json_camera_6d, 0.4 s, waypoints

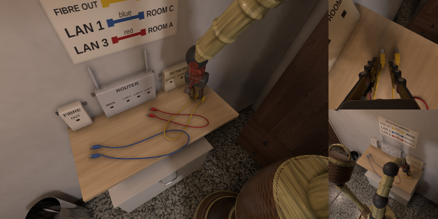R 162 -75 807, 17 40 90, 87 38 -33, 25. Camera 624, -1 -62 -78
{"arm": {"position": [0.162, -0.075, 0.807], "rotation": [0.470, -0.837, 0.279, 0.867, 0.378, -0.326], "gripper": 0.025}}

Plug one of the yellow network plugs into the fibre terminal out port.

{"arm": {"position": [0.165, -0.069, 0.822], "rotation": [0.470, -0.838, 0.277, 0.867, 0.380, -0.321], "gripper": 0.000}}
